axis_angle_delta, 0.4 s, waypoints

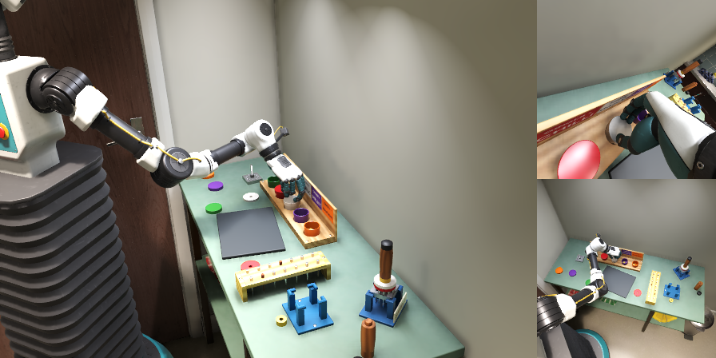R 387 -630 62, 1 -1 -100, -26 -97 1, 26, tips 14 25 124, 23 66 125, 6 66 124, -10 40 66, -21 39 60. Base. Camera -948 -1223 873, 79 40 -46, 42 -90 -6

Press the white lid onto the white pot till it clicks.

position: -0.3 0.3 -1.9; rotation: 0.68 0.73 -0.09 1.0; gripper: 1.1; thumb: 0.2 0.6 -0.1; index: 0.0 -0.1 0.0; middle: 0.1 -0.1 0.0; ring: 0.0 0.0 -0.1; little: 0.0 0.0 0.0
base: 0.0 0.0 0.0
